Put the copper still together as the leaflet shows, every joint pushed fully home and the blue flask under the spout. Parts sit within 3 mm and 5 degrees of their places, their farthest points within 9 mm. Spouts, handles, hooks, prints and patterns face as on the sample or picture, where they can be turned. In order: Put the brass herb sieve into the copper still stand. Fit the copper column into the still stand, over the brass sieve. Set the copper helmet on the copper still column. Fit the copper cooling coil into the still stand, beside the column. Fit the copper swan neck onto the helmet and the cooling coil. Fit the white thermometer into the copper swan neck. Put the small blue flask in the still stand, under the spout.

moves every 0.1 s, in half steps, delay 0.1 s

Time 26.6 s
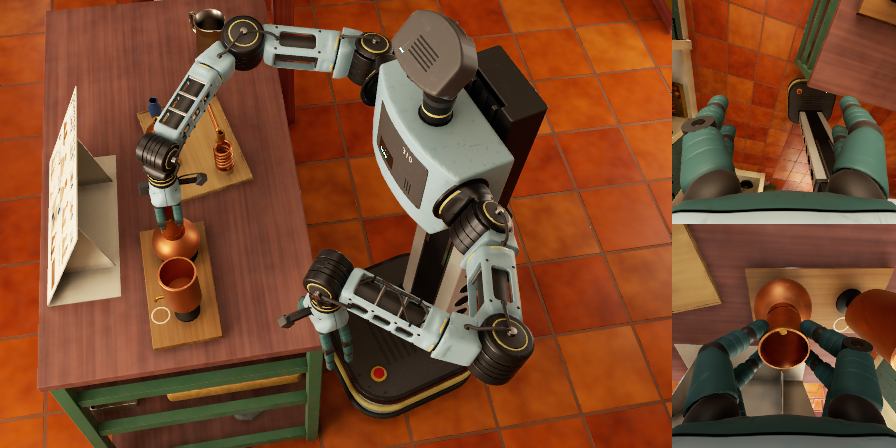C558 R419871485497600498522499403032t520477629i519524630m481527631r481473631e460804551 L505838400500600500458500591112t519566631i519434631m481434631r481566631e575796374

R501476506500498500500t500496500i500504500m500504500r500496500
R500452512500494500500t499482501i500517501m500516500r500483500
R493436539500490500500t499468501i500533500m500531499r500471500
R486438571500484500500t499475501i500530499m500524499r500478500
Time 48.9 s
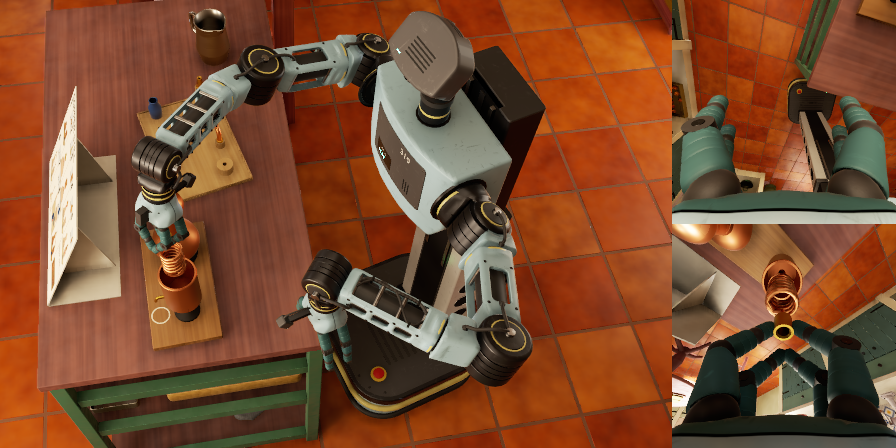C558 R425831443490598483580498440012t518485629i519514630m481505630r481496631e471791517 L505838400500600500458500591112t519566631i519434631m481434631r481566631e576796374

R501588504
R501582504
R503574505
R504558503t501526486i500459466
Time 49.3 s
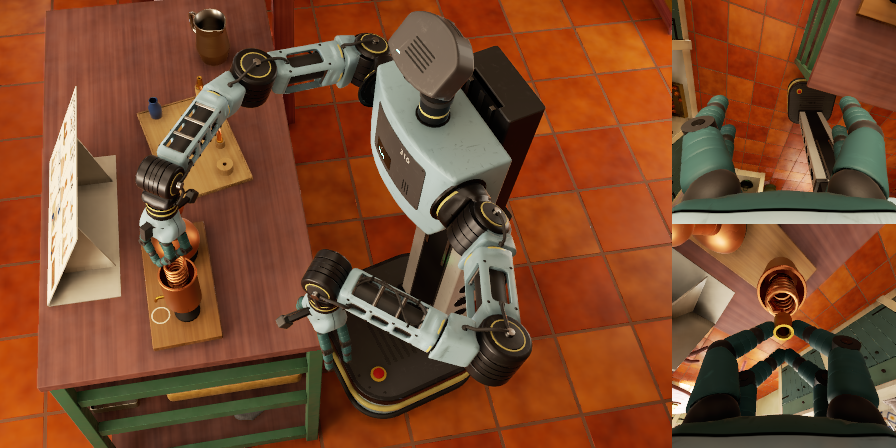C558 R425846443491598483580497440012t518485629i519514630m481505630r481496631e467797520 L505838400500600500458500591112t519566631i519434631m481434631r481566631e576796374

R503544505
R501532504
R501528504
R502526502
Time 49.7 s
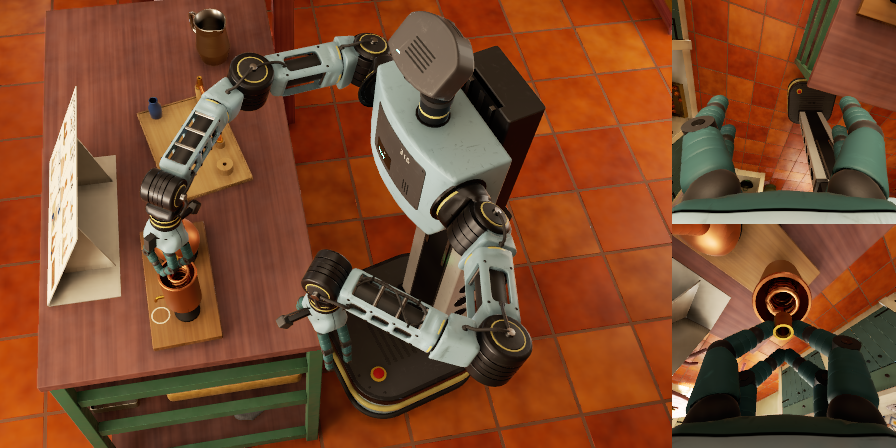C558 R425855443491598483580497440012t519485629i519514630m481505630r481496631e466800521 L505838400500600500458500591112t519566631i519434631m481434631r481566631e576796374

R502526502
R500534502
R496536501
R496528501
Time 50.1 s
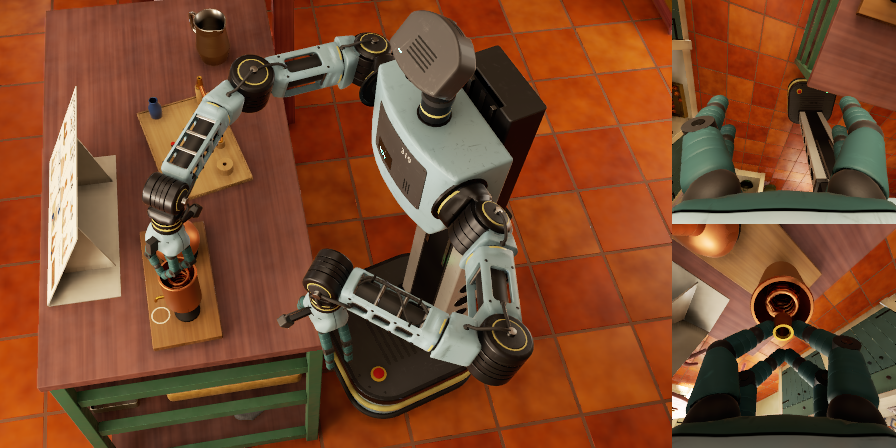C558 R425858444491598483580497440012t519485629i519513629m481505630r481496631e466802521 L505838400500600500458500591112t519566631i519434631m481434631r481566631e576796374

hold
R499518504t500527484i500461471
hold
hold
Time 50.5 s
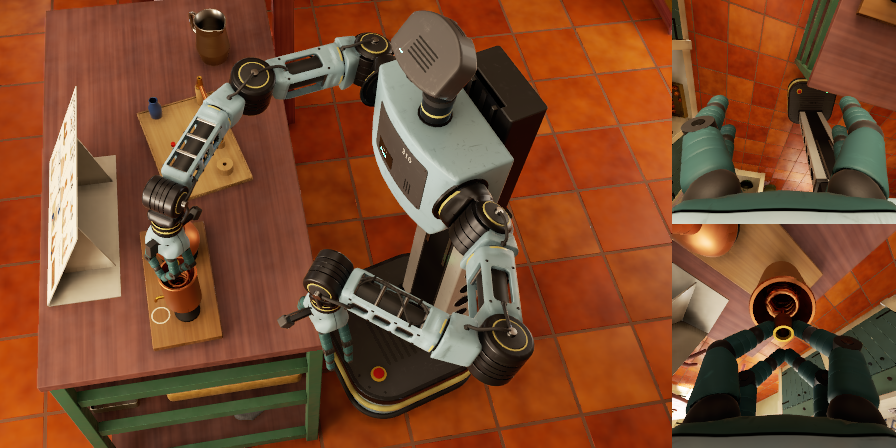C558 R425859443491598483580497440012t518486629i519514629m481505630r481496631e466803520 L505838400500600500458500591112t519566631i519434631m481434631r481566631e575796374

R499518504
R499512504t500514494i500477488m500476485r500524484
R501504504t500499500i500499500m500501500r500501500
R501500504t500498500i500502500m500502500r500498500
R502498502t500496500i500503500m500504500r500496500
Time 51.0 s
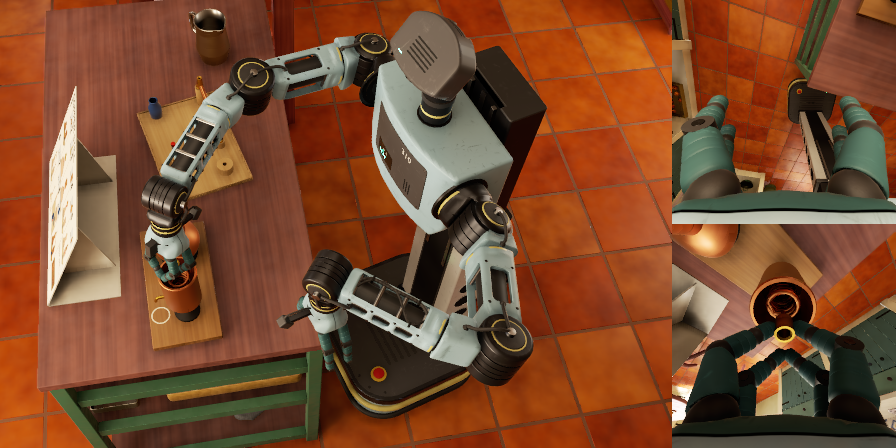C558 R425860443491598483580497440015t518485628i519516629m481507631r481495631e466803520 L505838400500600500458500591112t519566631i519434631m481434631r481566631e575796374

R503484505t500489502i500511501m500515500r500485500
R507458509500500502500t500484502i500514501m500518500r500480500
R515438531502494502500t500491502i500510501m500515500r500483500
R526434561504486503500t501499501i500503501
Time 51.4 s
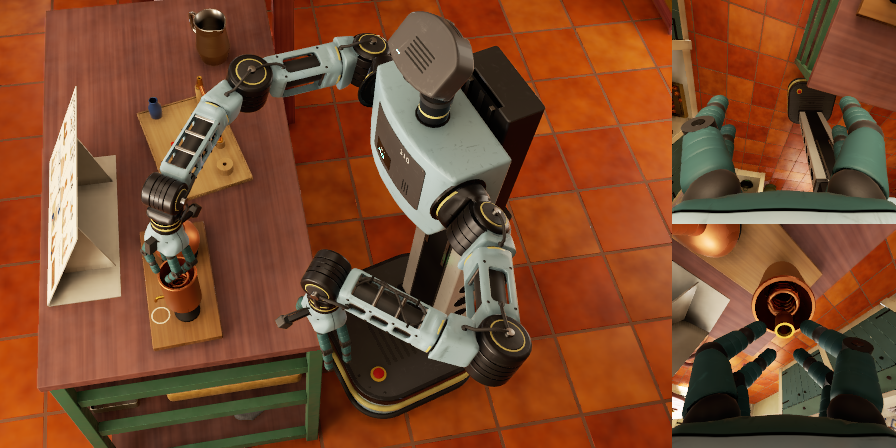C558 R425856444491598483580497440039t518472630i519527630m481521631r481480631e466802521 L505838400500600500458500591112t519566631i519434631m481434631r481566631e576796374

R536448596504478503500m500504500r500495500e476458605
R544474619506474503500e480466630
R550498634506470503500e484480637
R551514639506470501500e494494639
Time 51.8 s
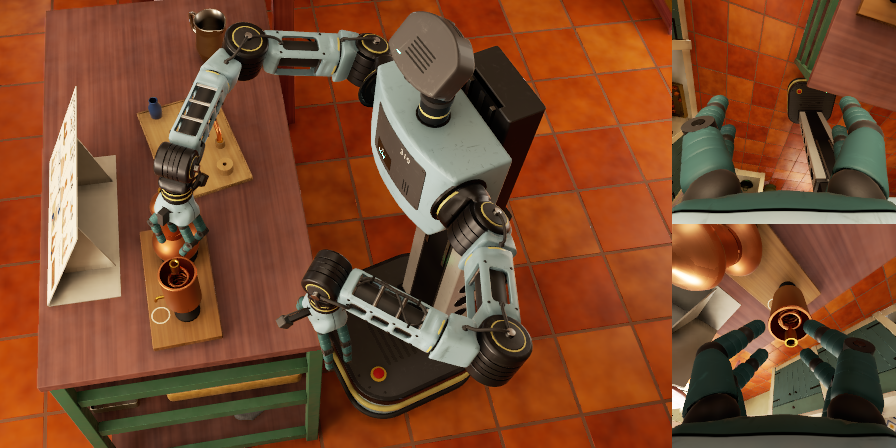C558 R431849459490598484586501449038t519473631i519528631m481527631r481473631e463795537 L505838400500600500458500591112t519566631i519434631m481434631r481566631e576796374

R549522638506468501500t500499500
R545524642508470503500
R538526643508468503500
R530526645508470503500
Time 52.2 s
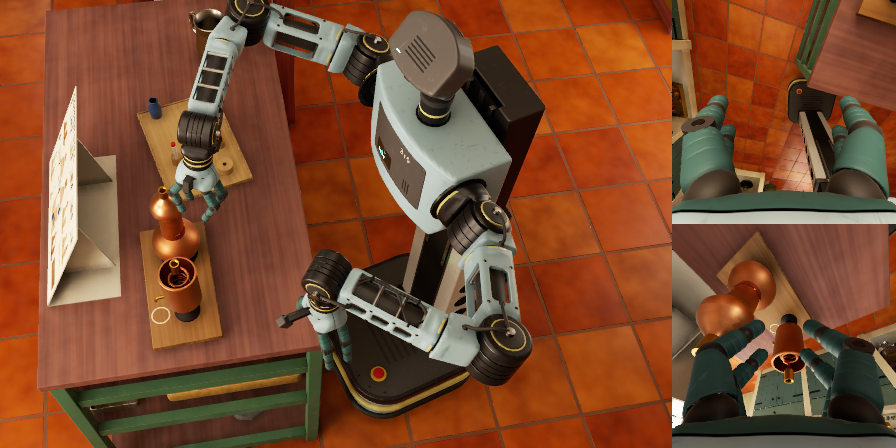C558 R438852481490598485594504465039t519473631i519528631m481527631r481473631e463794561 L505838400500600500458500591112t519566631i519434631m481434631r481566631e576796374

R522526646508470503500
R513526646508470503500
R505526645505468505500
R497526646505468505500
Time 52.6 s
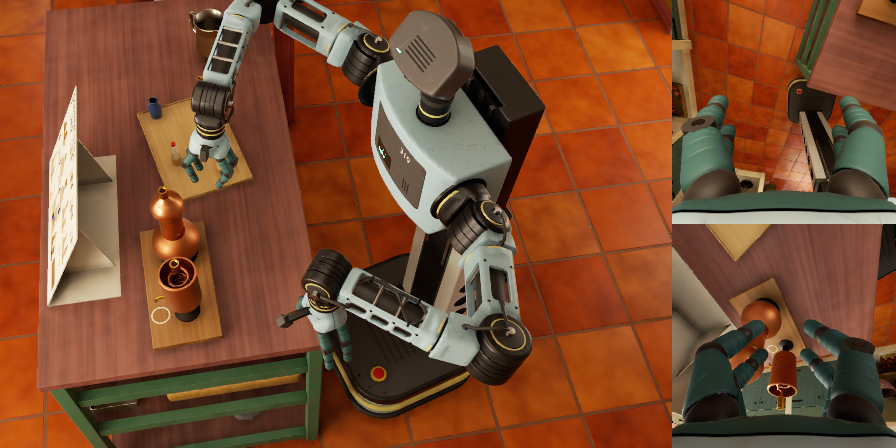C558 R442856505490599486598508482039t519472631i519528631m481527631r481473631e470799582 L505838400500600500458500591112t519566631i519434631m481434631r481566631e576796374

R491526647505470505500
R487526646505470505500
R485526646505470507500
R483526645505470507500
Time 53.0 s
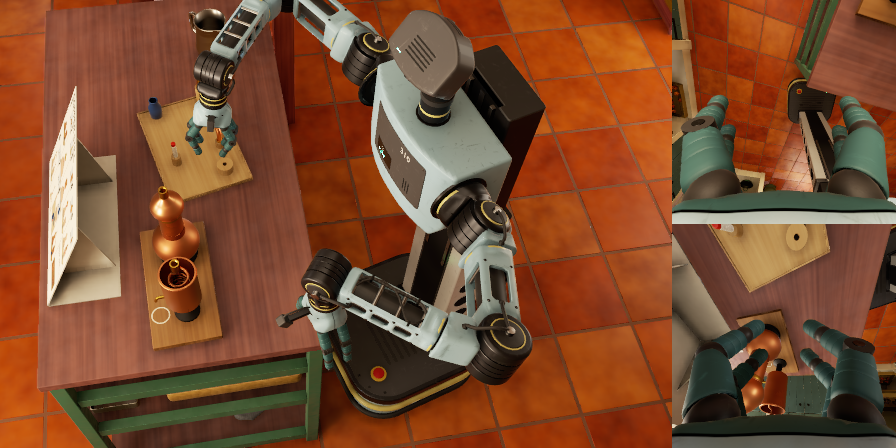C558 R440860528489598486599511500039t519472631i519528631m481527631r481473631e483807600 L505838401500600500458500591112t519566631i519434631m481434631r481566631e576796374

R483526647505470507500
R481526647505470507500e588540544
R481526647505470507500
R481528647505468507500
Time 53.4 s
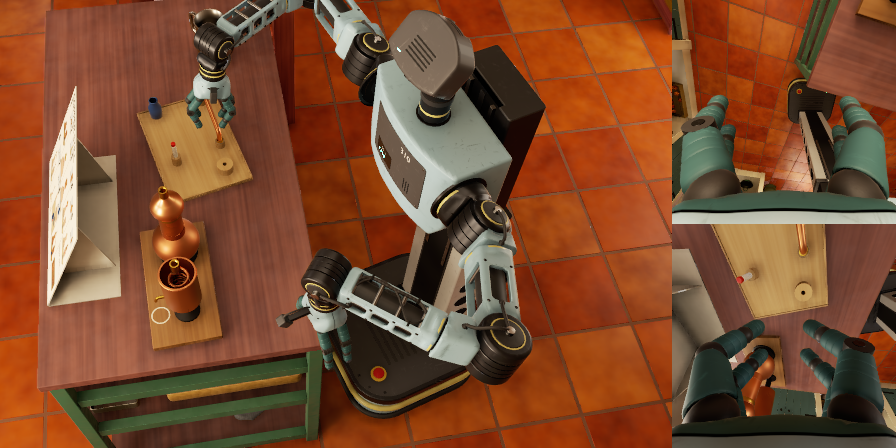C558 R437864552488598485597515517039t519472631i519528631m481527631r481473631e499813610 L505838401500600500458500591112t519566631i519434631m481434631r481566631e575796374

R483534645505468507500
R483542643503470509500e555524513
R485554633503472509500e545520510
R486570617503476507500e528518505
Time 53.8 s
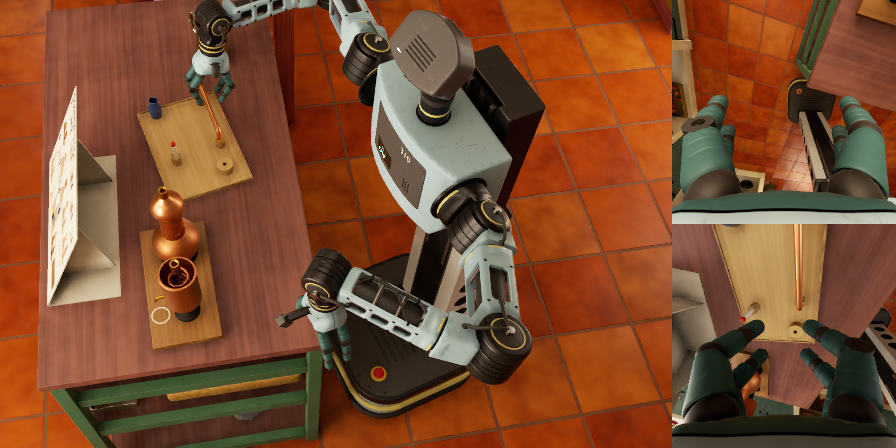C558 R434870575487598484592518534039t519472631i519528631m481527631r481473631e510818614 L505838401500600500458500591112t519566631i519434631m481434631r481566631e575796374

R490580592503482505500
R494580560
R498562532
R502536514
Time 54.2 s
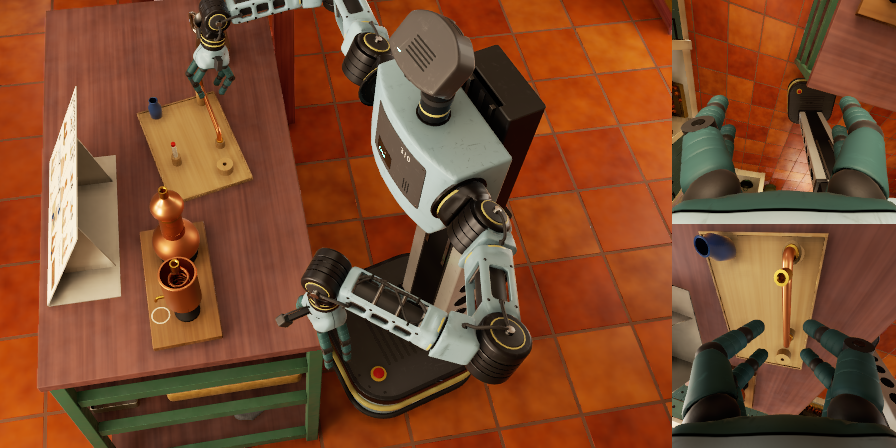C558 R432883589486598483588520543039t519472631i519528631m481527631r481473631e514820615 L504838401500600500458500591112t519566631i519434631m481434631r481566631e575796374

hold
R502504502
hold
hold
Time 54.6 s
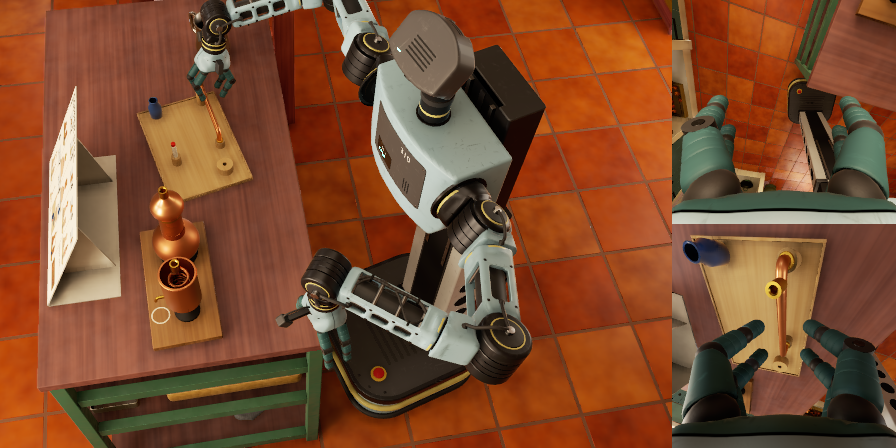C558 R432886590486598484588520543039t519472631i519528631m481527631r481473631e514820615 L505838401500600500458500591112t519566631i519434631m481434631r481566631e575796374

R497520493t500504500i500495500m500495500r500505500
R492542488
R492552486t500504500i500495500m500495500r500506500
R494546489t500504500i500495500m500495500r500506500
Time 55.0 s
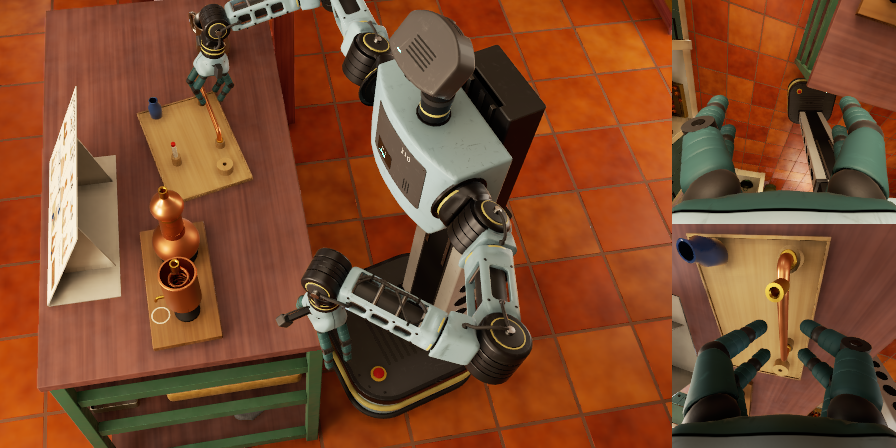C558 R431890589486598484588520543032t519476631i519524631m481523631r481477631e512820615 L505838401500600500458500591112t519566631i519434631m481434631r481566631e575796374

R497528493t500504500i500495500m500496500
Rt500504500m500497500
Ri500495499m500495499r500506499
R504500501t500508497i500487495m500486495r500514495
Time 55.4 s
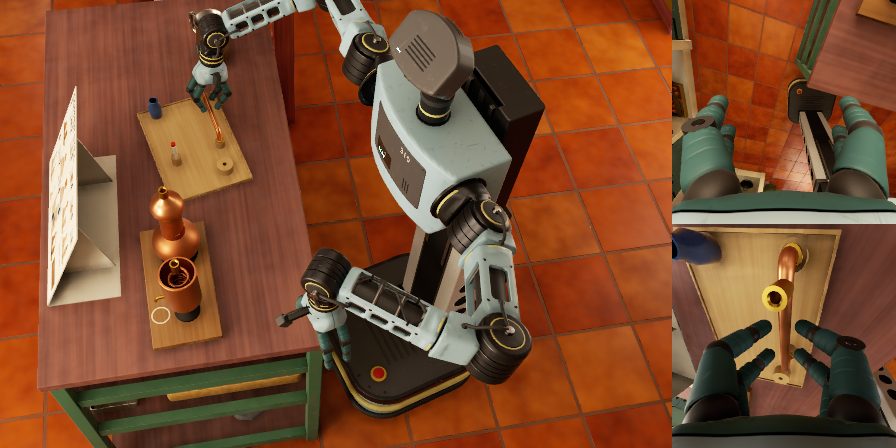C558 R430895588486598484588520543022t519480631i519519631m481519631r481482631e509819614 L504838401500600500458500591112t519566631i519434631m481434631r481566631e575796374

Rt500502500i500496499m500495499r500504499
Rt500499501i500503501m500504501r500495501
Ri500507502
Ri500505502
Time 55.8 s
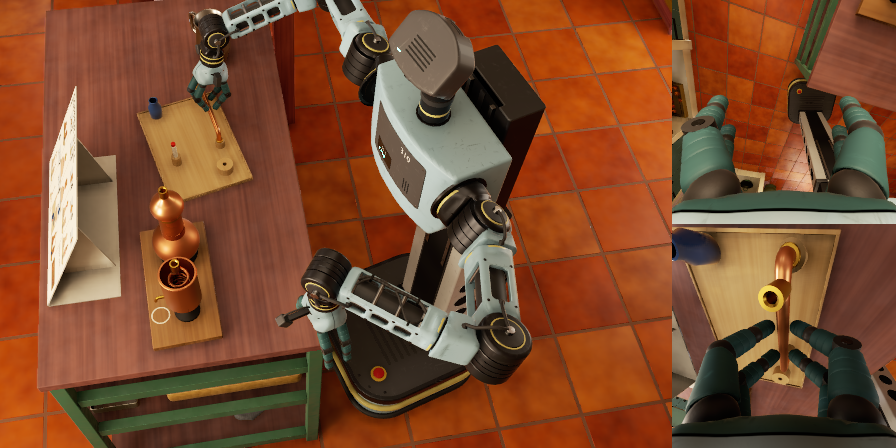C558 R430895588486598484588520543016t519483631i519515630m481515630r481486630e509819614 L504838401500600500458500591112t519566631i519434631m481434631r481566631e575796374

R501498496
R501496494
hold
hold
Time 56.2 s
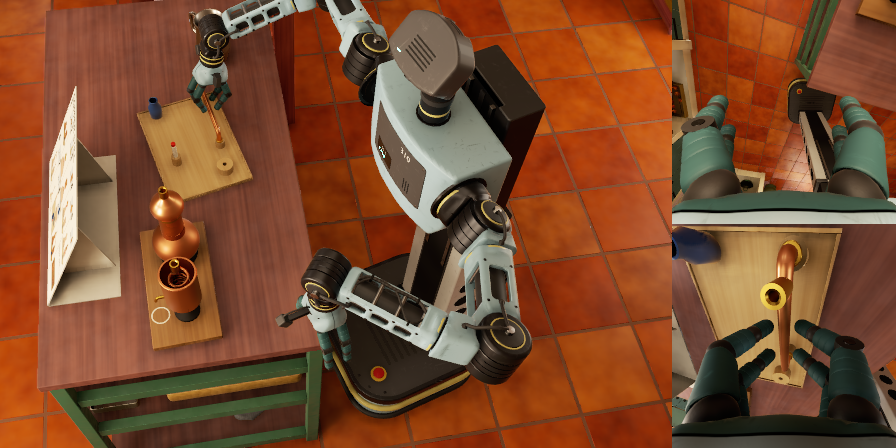C558 R430895588486598484588520543021t519482631i519519631m481518631r481482631e509819614 L504838401500600500458500591112t519566631i519434631m481434631r481566631e575796374

hold
R504500503498500500500t500503500i500496500m500497500r500503500
R505500505t500505500i500494500m500496500r500505500
Ri500494500m500496500
Rt500505500i500494500m500496500r500505500
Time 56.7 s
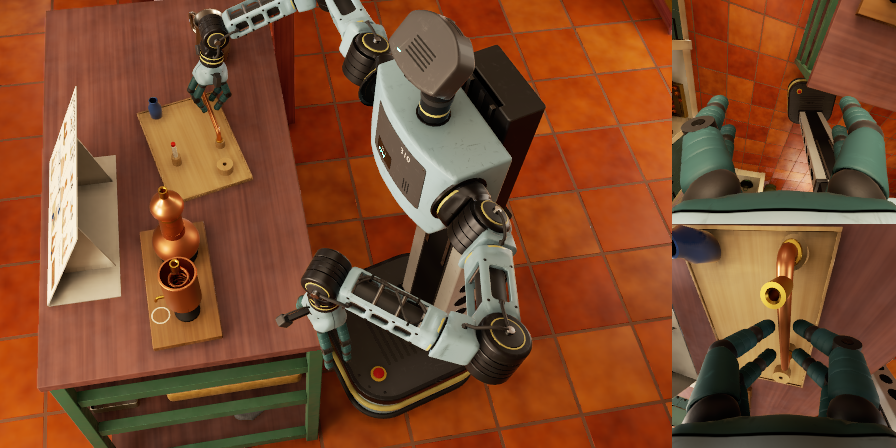C558 R430895588486598483588520543016t519484631i519516631m481516631r481484631e509819614 L504838401500600500458500591112t519566631i519434631m481434631r481566631e575796374

Rt500503500i500494499m500496500r500505500
Rt499500500i500499499m500496500r500505500
Rm500496500r500505500
Rm500496500r500505500
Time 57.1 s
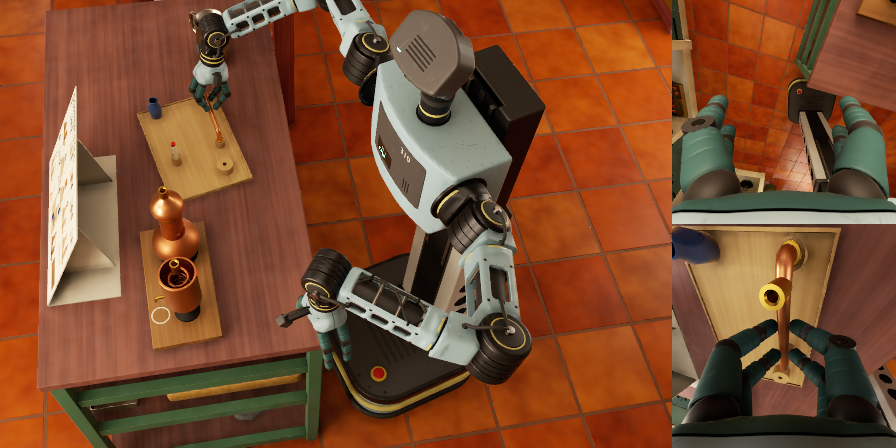C558 R430895588486598483588520543011t519486632i519513632m481512631r481490631e509819614 L505838401500600500458500591112t519566631i519434631m481434631r481566631e575796374

Rm500496500r500505500
Rm500496500
Ri500499500m500496500r500499500
Rt501511495i500484493m500486493r500515492
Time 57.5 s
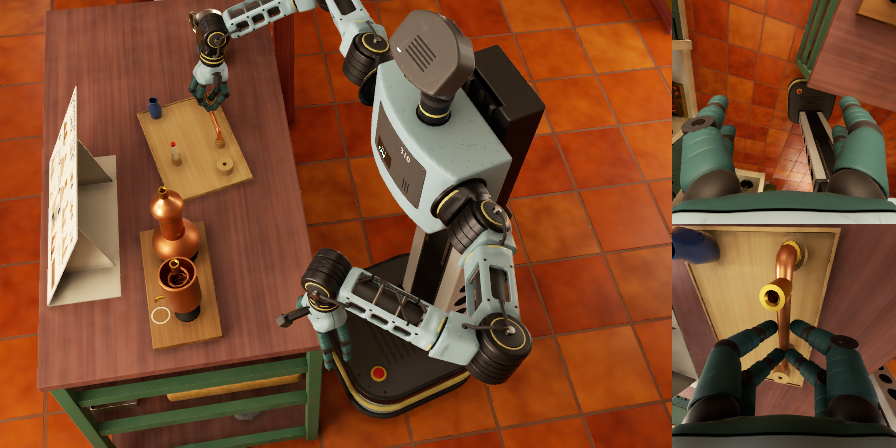C558 R430895588486598483588520543012t518486631i519514631m481508631r481493632e509819614 L504838401500600500458500591112t519566631i519434631m481434631r481566631e575796374

R502486500t501509497i500487495m500490495r500513494
R502460500i500489496r500511495
R503428496i500488495m500490495r500512494e516510503
R504400490498502500500t500508497i500487495m500489495r500513494
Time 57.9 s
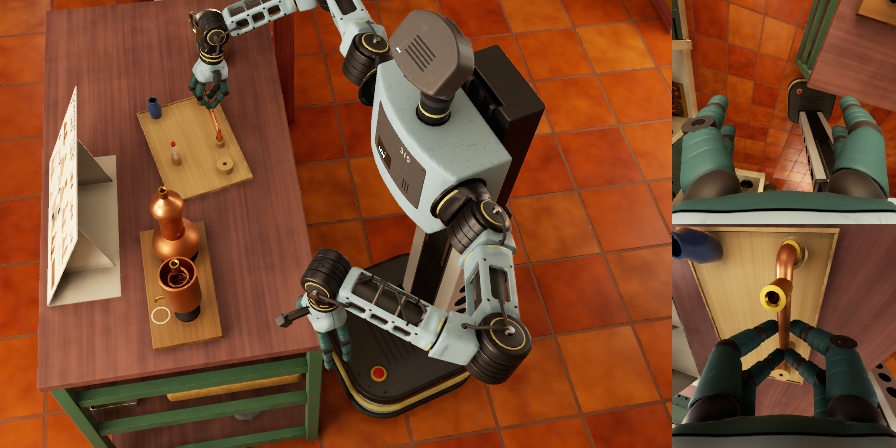C558 R430892588486598483588520543009t519488631i519513631m481506631r481495631e510819614 L504838401500600500458500591112t519566631i519434631m481434631r481566631e575796374

R504384474498504500500t500509496i500485494m500488494r500514493
R505380450i500484493m500487493r500515492
R505388424500504500500t500510495i500483492m500485492r500516491
R505402399500506500500t500511495i500481491m500484491r500517490
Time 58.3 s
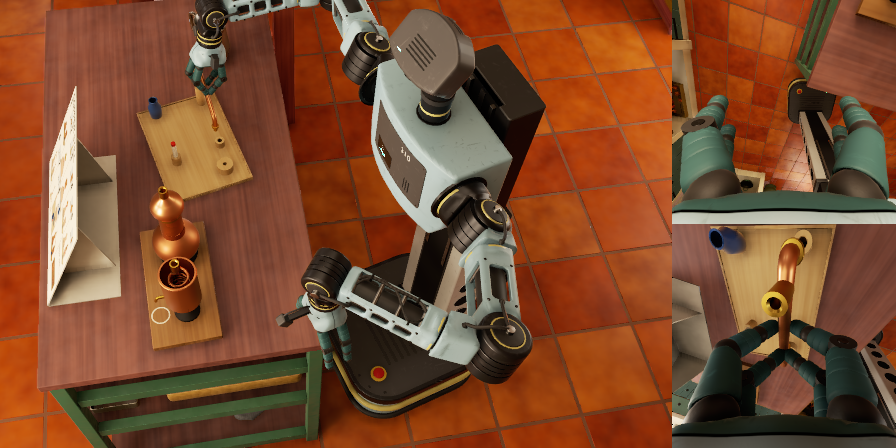C558 R430874583485597482589521541008t519488631i519513631m481506630r481495631e512820615 L505838401500600500458500591112t519566631i519434631m481434631r481566631e575796374

R508420384i501480491m500483491r500518490
R508434373500506498500t499512495i501479490m500482490r500519489
R509444368t499513494i501478489m500481489r500520488
R509452364498504498500t500514494i501477488m500480488r500521487
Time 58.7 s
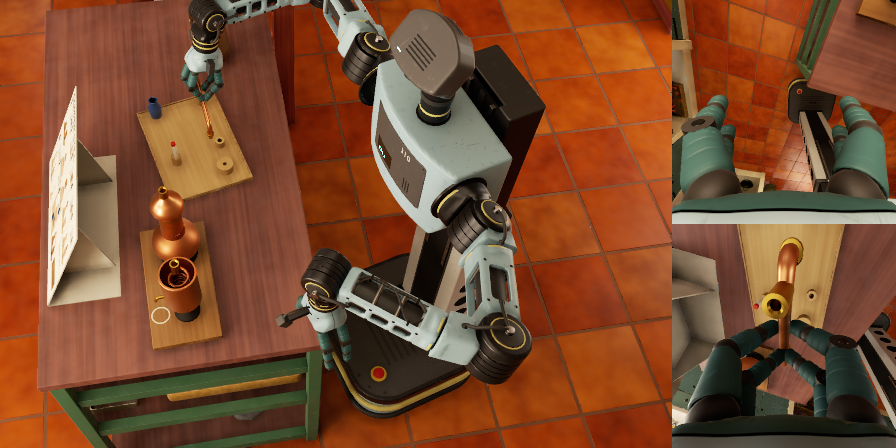C558 R431861565485598484590520538008t518489630i519512631m481506630r481495630e506816613 L504838401500600500458500591112t519566631i519434631m481434631r481566631e575796374

R509456364498504500500i501476487m500479487r500522486
R510458362498506500500t500515493i501475486m500478487r500523486
R510458362t500516493i501474486m500477486r500524485
R510458362498504500500t500517492i501473485m500476485r500525484e418452435
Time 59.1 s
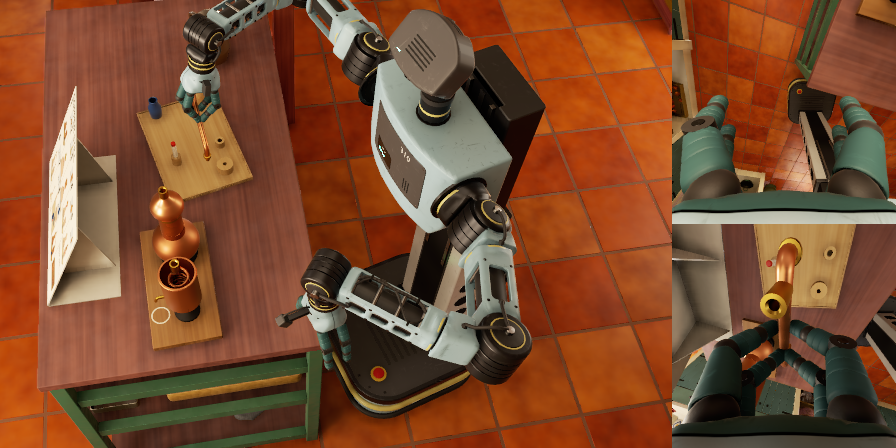C558 R432853542485598484591520536007t518489630i519512631m481506630r481495630e493810608 L504838401500600500458500591112t519566631i519434631m481434631r481566631e575796374

R507458363498504500500i501472484m500475484r500526483
R507456365500506500500t500518491i501471483m500474483r500527482
R507456365t500519491i501470482m500473482r500528481
R505456363498504502500t500519490i501469481m500472481r500529480
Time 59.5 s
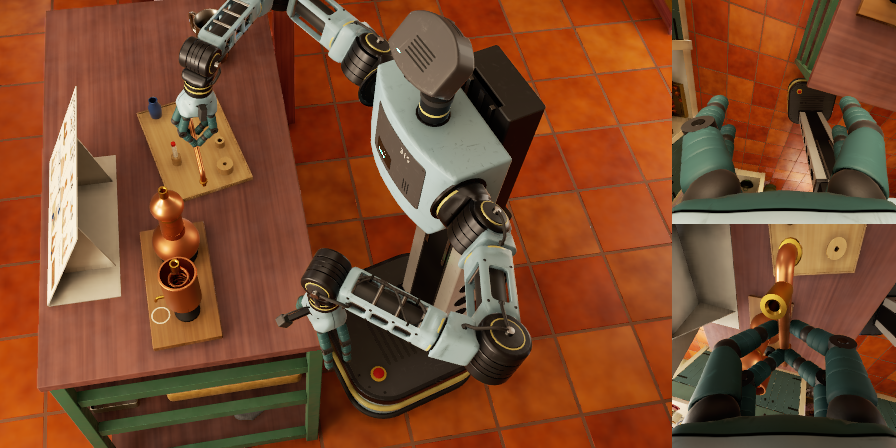C558 R432847519485598485592519533007t518489630i519512631m481506630r481496630e480802596 L504838401500600500458500591112t519566631i519434631m481434631r481566631e575796374

R503458363498504502500t500520490i501468480m500471480r500530479
R499458364498506502500t500521489i501467479m500470479r500531478e449452384
R493458365i501466478m500469478r500532477e458454377
R485458365498506500500t500522488i501465476m500468477r500533475
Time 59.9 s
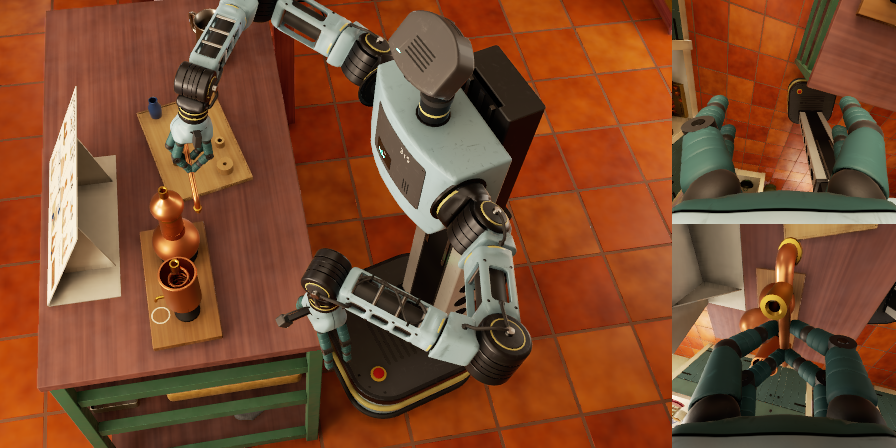C558 R432840497484598486593519530007t518489630i519512631m481506630r481496630e469794579 L505838400500600500458500591112t519566631i519434631m481434631r481566631e575796374

R474460370i501464475m500468475r500533474
R464464378498504500500t500523487i501463474m500467474r500534473
R463476396498504502500t500524486i501463473m500466473r500535472
R469496422i501462472r500536471
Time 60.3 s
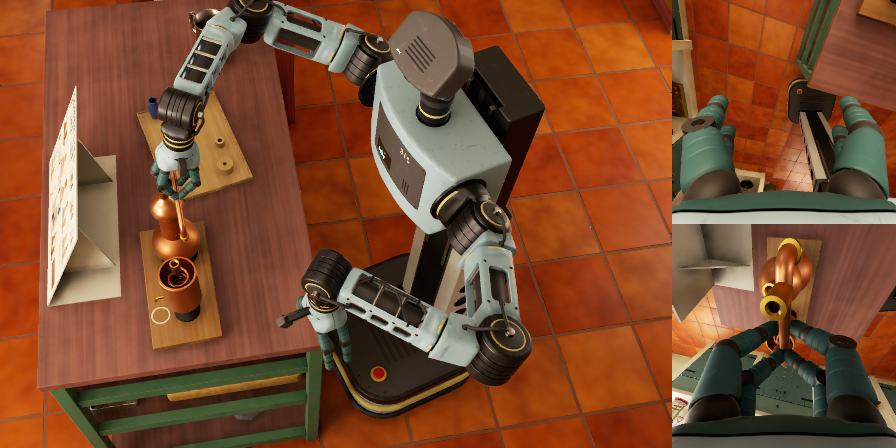C558 R427834475485598486594518528007t518489630i519512631m481505630r481496630e464788557 L505838400500600500458500591112t519566631i519434631m481434631r481566631e576796374

R478510450t500525486i501461471m500465472r500536470
R488510476t500526485i501460470m500464471r500537469
Rt500526484i501459468m500463469r500538467
Rt500522488i501464475m500468476r500533474
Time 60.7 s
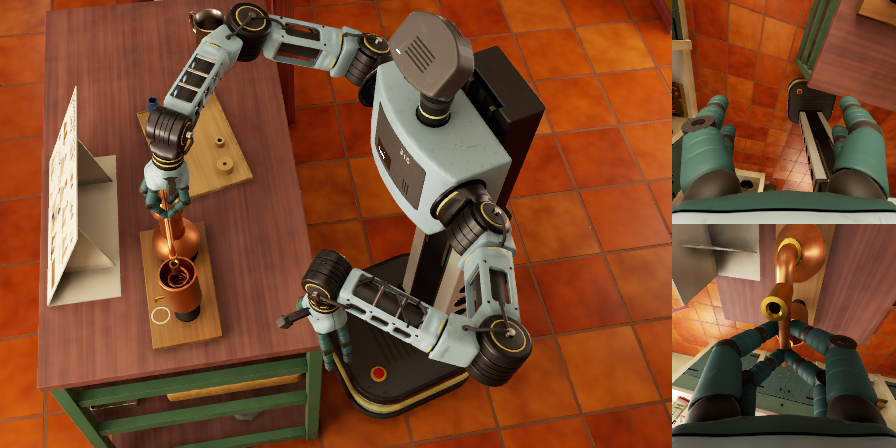C558 R424835466484598486594519527006t518489630i519512631m481505630r481496630e463789544 L505838400500600500458500591112t519566631i519434631m481434631r481566631e576796374

R499500504t500520490i501467478m500471479r500531478
Ri501467478
Ri501467478
hold
R501498504
R501498506
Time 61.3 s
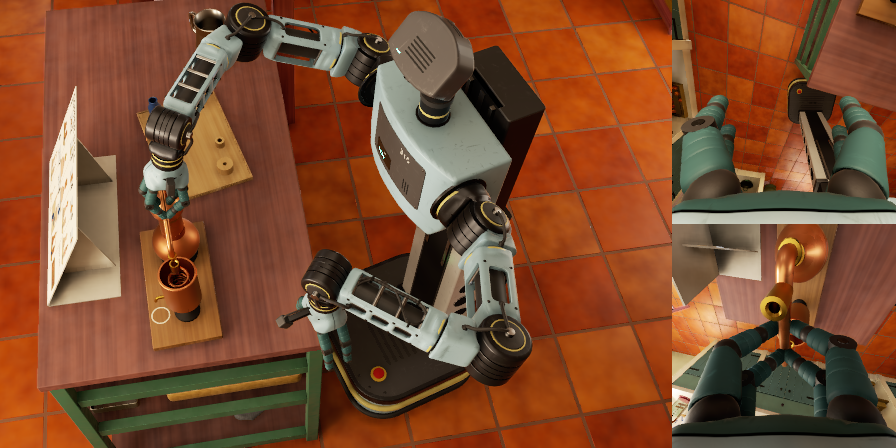C558 R424835466484598485594520527007t518489630i519512631m481505630r481496630e463789544 L505838400500600500458500591112t519566631i519434631m481434631r481566631e576796374

hold
Ri501466478
hold
Ri501466478
Ri501466478
R502500502i501466478
R500500502492500497500i501466478
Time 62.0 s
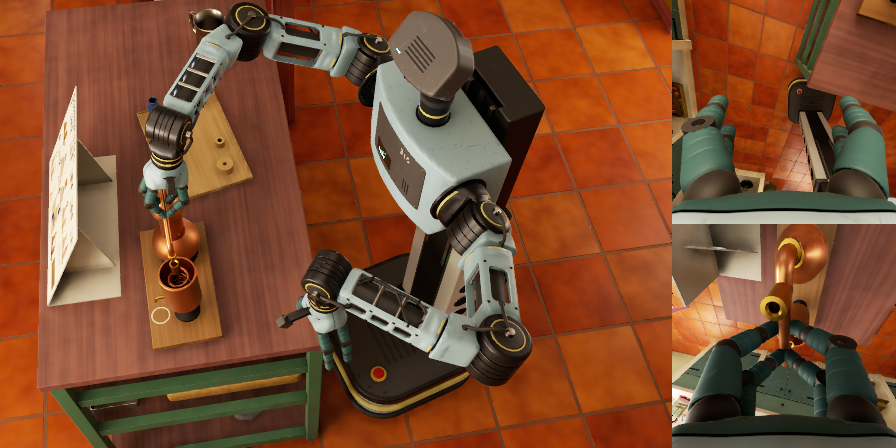C558 R424835467484598485594520527007t518489630i519512631m481505630r481496630e463789545 L505838400500600500458500591112t519566631i519434631m481434631r481566631e576796374

R498500502485500493500i501466478
R500500502485500493500i501466478
R500502502i501466478
R502506502i501466478
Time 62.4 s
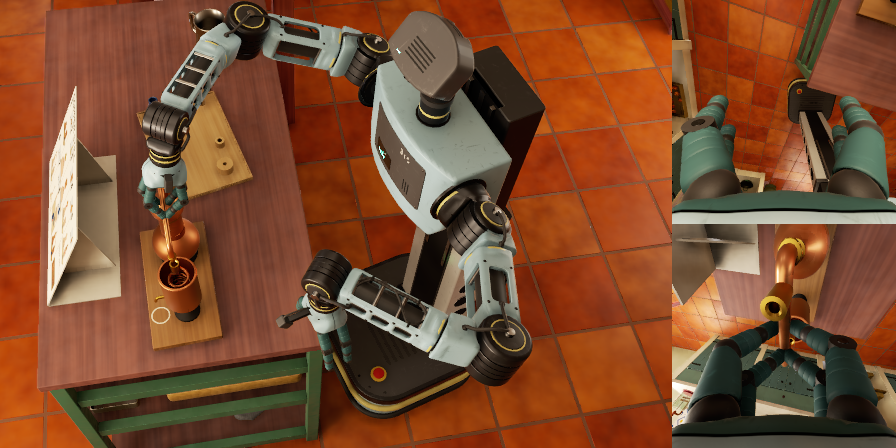C558 R423835466487597479595518526007t518489630i519512631m481505630r481496630e463790547 L505838400500600500458500591112t519566631i519434631m481434631r481566631e576796374

R502510502i501466478
R502516502i501466478
R502522502i501466478
R502528502i501466478
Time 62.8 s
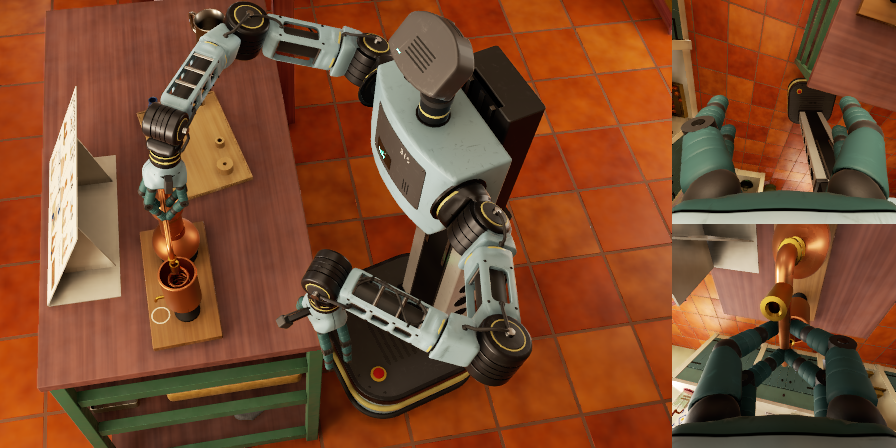C558 R423837466487597478595518525007t518489630i519512631m481505630r481496630e463791548 L505838400500600500458500591112t519566631i519434631m481434631r481566631e576796374

R502530502i501466478
R502530502i501466478
R500532502t500523488i501463473m500467475r500534473
R498536500t500526485i501460468m500464470r500537468
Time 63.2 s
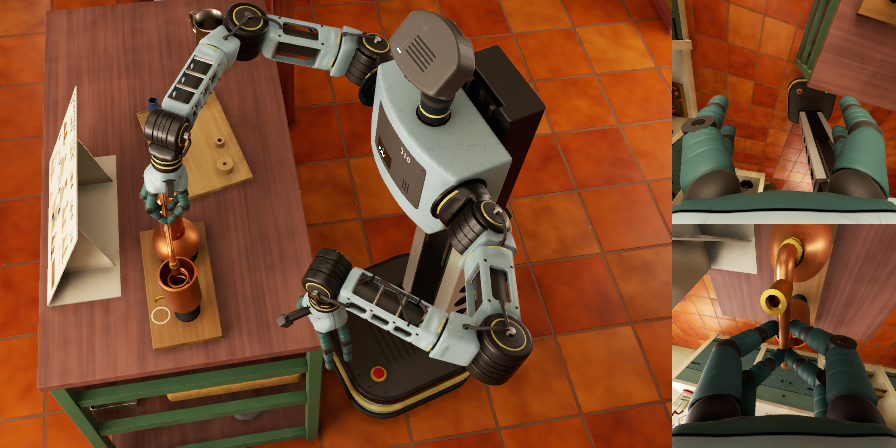C558 R423841466487597478595519525007t518489630i519512631m481505630r481496630e462793548 L505838401500600500458500591112t519566631i519434631m481434631r481566631e576796374

R496538499502500498500t500528483i501457464m500461466r500540464
R496534501t500529481i500458467
hold
hold
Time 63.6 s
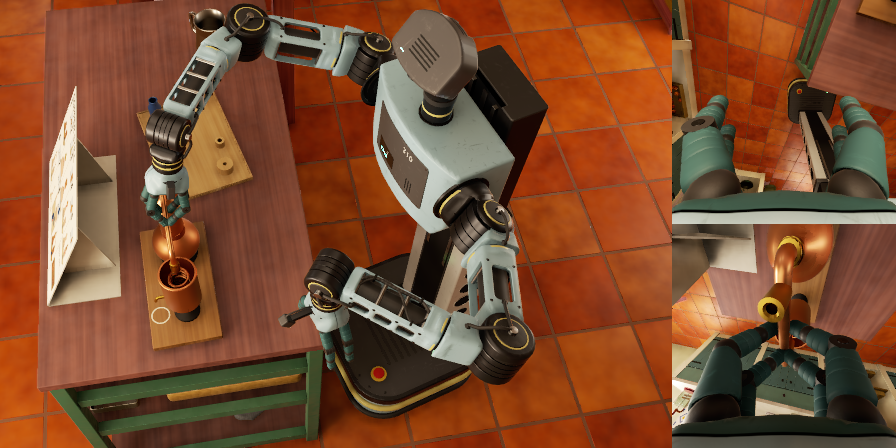C558 R423842466487596476595519525006t518489630i519511630m481505630r481496630e462794549 L506838401500600500458500591112t519566631i519434631m481434631r481566631e575796374

hold
R494538501
R494540501
R494542501
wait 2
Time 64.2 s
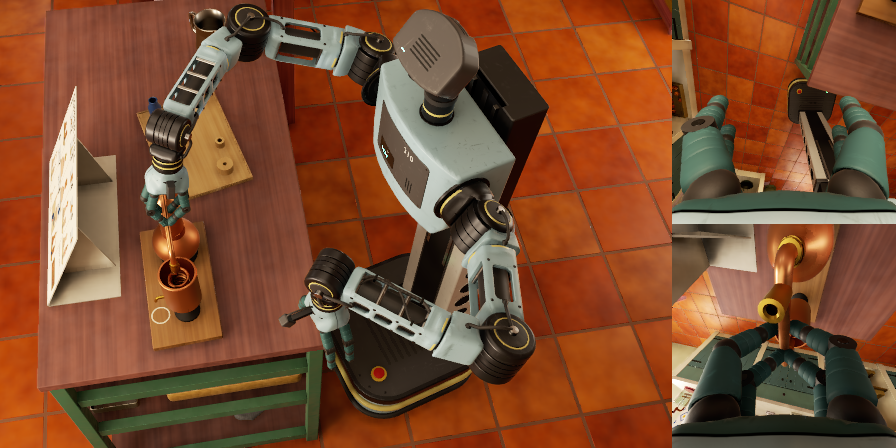C558 R423843466487596476595520525006t518489630i519511630m481505630r481496630e462794549 L506838401500600500458500591112t519566631i519434631m481434631r481566631e575796374

R498522502504500499500t500523487i500466477m500468476r500533475
R500504502502500500500t500508497i500487495m500488494r500513494
R500500502500502500500t500499500i500501500m500501500r500499500
R502496502t500497500i500503500m500503500r500497500
R505480507t500495500i500505500m500505500r500495500
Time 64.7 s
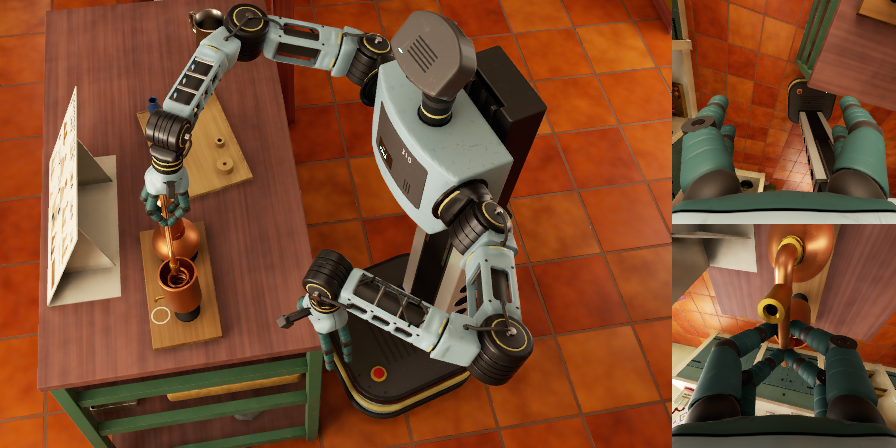C558 R423843466487596476595519525008t518488630i519512631m481507630r481495631e462794549 L505838400500600500458500591112t519566631i519434631m481434631r481566631e575796374

R510464512t500490500i500509500m500512500r500487500
R508464512t500493501i500509500m500511501
R507478509t500497501i500504500m500509501r500490500
hold
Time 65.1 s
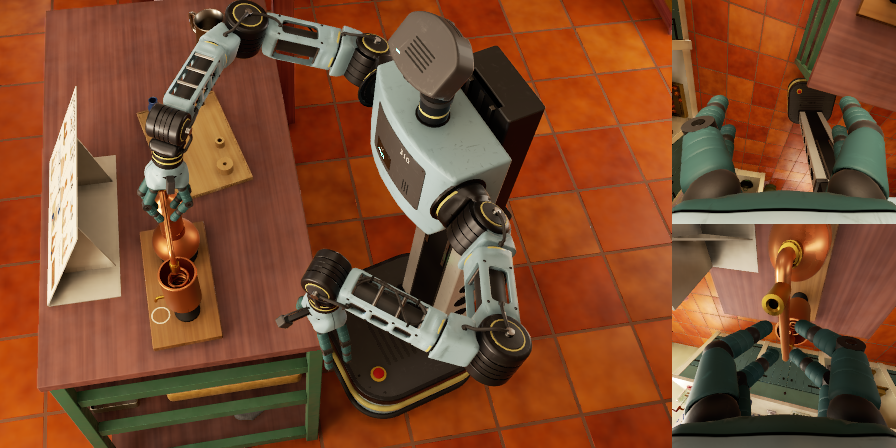C558 R424839467486596476595520524025t518479630i519521631m481516630r481484631e462793551 L505838400500600500458500591112t519566631i519434631m481434631r481566631e576796374

Ri500499500
hold
hold
hold
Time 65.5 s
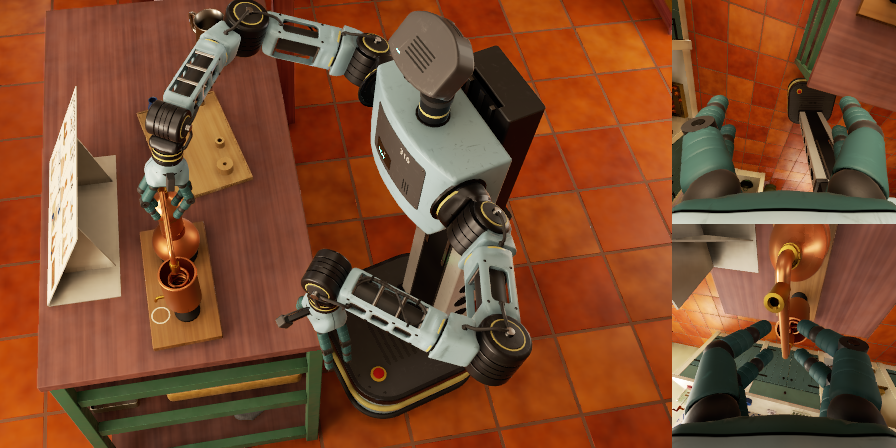C558 R424838468486596476595520524026t518480631i519521631m481520631r481479631e462792551 L505838400500600500458500591112t519566631i519434631m481434631r481566631e576796374

hold
R504500501
hold
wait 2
R506488475503498492500t500505500i500496500m500495500r500504500
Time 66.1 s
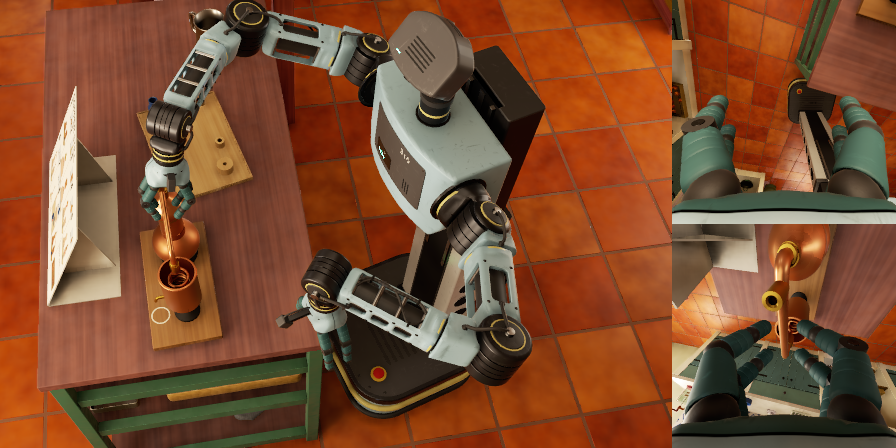C558 R424838467486596476595520524026t518480631i519521631m481520631r481479631e462792551 L505838400500600500458500591112t519566631i519434631m481434631r481566631e576796374

R510478445505496485500
R515480413508494477500t500505500i500496500m500495500r500504500
R517492399508494475500t500505500i500496500m500495500r500504500
R518520420506496477500t500505500i500496500m500495500r500504500
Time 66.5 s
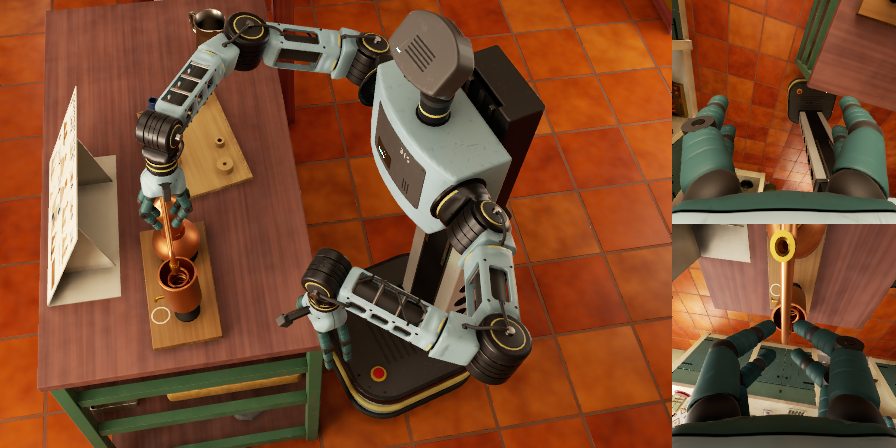C558 R425835458496598479596510527016t518485631i519517631m481515631r481483631e463792540 L505838401500600500458500591112t519566631i519434631m481434631r481566631e576796374

R513540449503496482500t500505500i500496500m500495500r500504500
R507540481502498488500t500505500i500496500m500495500r500504500
Rt500505500i500496500m500495500r500504500
Rt500505500i500496500m500495500r500504500
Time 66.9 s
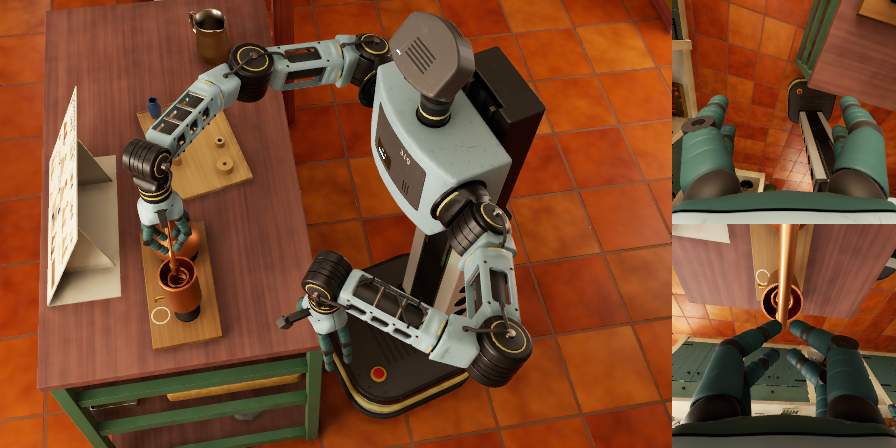C558 R427840449507598482596499529005t518491631i519513631m481510631r481488631e466796524 L505838400500600500458500591112t519566631i519434631m481434631r481566631e576796374

R502504502i500496500m500495500r500504500
R502508502i500496500r500504500
R502514502i500496500r500504500
R501522504i500495500r500505500
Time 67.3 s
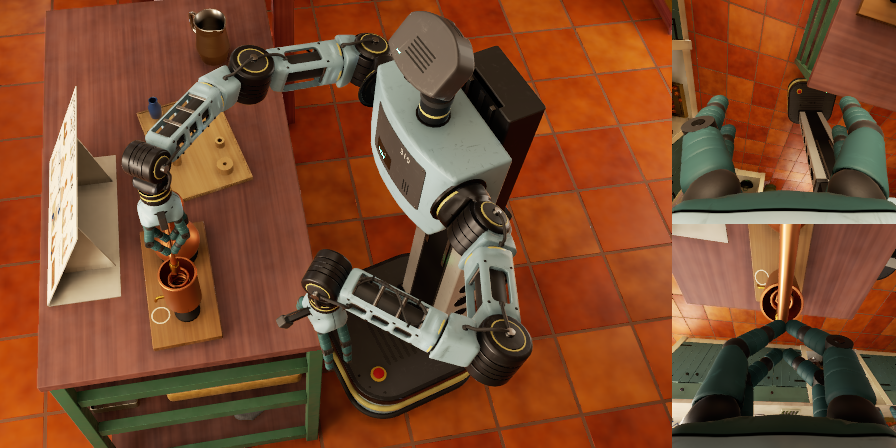C558 R427842449507598482596499529000t518495631i519509631m481506632r481491631e466797523 L505838400500600500458500591112t519566631i519434631m481434631r481566631e576796374

R501528504t500504498i500496498m500494497r500505498
R499528504t500507497i500492496m500489495r500509496
R499530504r500508496
Rm500490496
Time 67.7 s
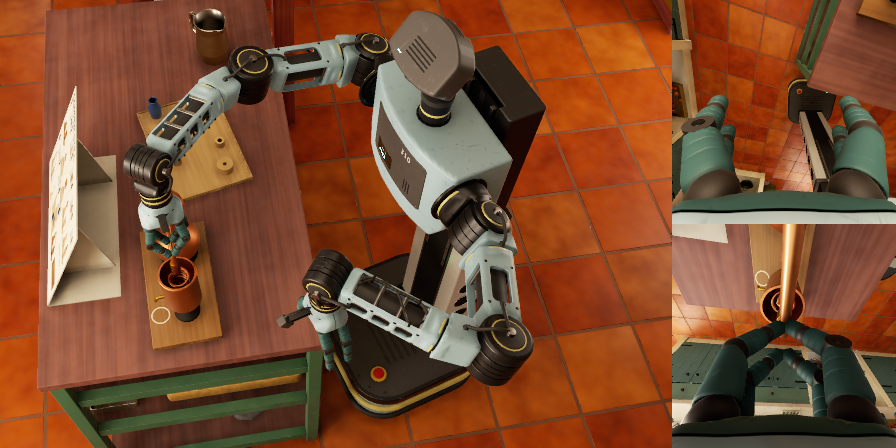C558 R427844449506598482596500529000t518495631i519508630m481505631r481493631e466798523 L505838400500600500458500591112t519566631i519434631m481434631r481566631e576796374

hold
hold
R498534502
R498538502
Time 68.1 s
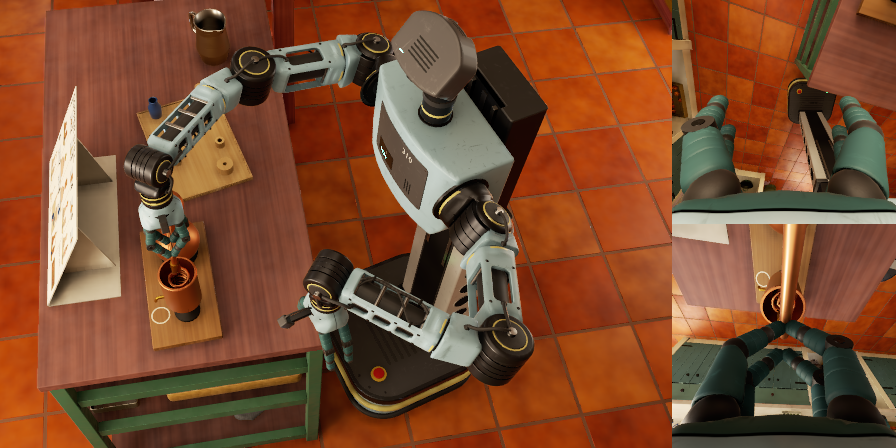C558 R427844449506598482596500529000t518495630i519508630m481504631r481493631e466798522 L505838400500600500458500591112t519566631i519434631m481434631r481566631e575796374

R497540504
hold
hold
hold
R500520502498500498500
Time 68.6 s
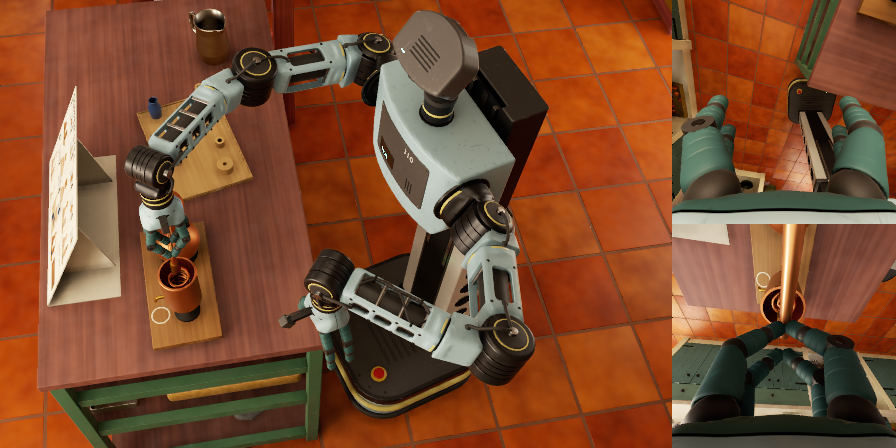C558 R427844449505598483596500529000t518495630i519508630m481504631r481493631e466798522 L506838400500600500458500591112t519566631i519434631m481434631r481566631e575796374

R502502502500500500500
R502488502
R504480503
R505480505
